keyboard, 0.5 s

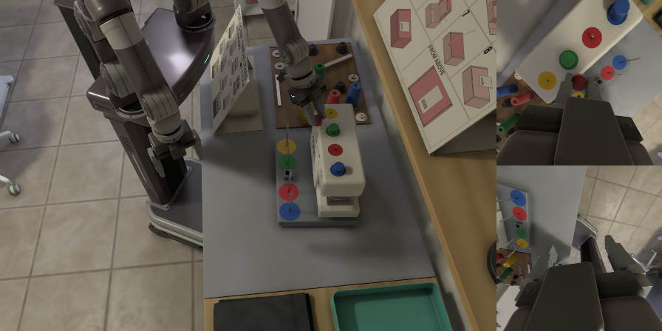R -215 849 577, 0 100 0, -89 0 -45, 94. L 158 935 781, 33 89 -30, -79 9 -60, 28. Base. Camera 1226, -4 83 55, 100 5 0

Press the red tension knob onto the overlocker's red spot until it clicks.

L> d44 r5 s76 i1 q6 j7 x11
